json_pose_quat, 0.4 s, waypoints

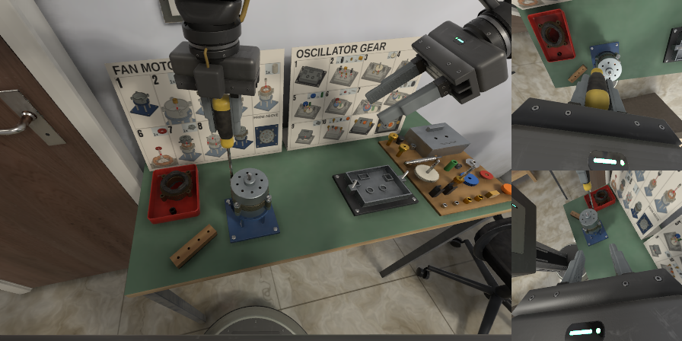R 426 -200 316, 0 71 -71, 100 0 0, 46. L 423 52 278, 0 0 -100, -17 -99 0, 29. Base. Head 0 50. Camera 126 0 511, 64 0 -77, 0 -100 0
{"right": {"position": [0.426, -0.200, 0.316], "rotation": [0.268, -0.653, -0.654, -0.271], "gripper": 0.046}, "left": {"position": [0.423, 0.052, 0.278], "rotation": [0.002, -0.997, 0.083, 0.000], "gripper": 0.029}, "base": [0.000, 0.000, 0.000], "head": [-0.001, 0.873]}

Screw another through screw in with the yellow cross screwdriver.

{"right": {"position": [0.427, -0.200, 0.316]}, "left": {"position": [0.424, 0.051, 0.275], "rotation": [-0.001, -0.819, 0.574, 0.000], "gripper": 0.000}}
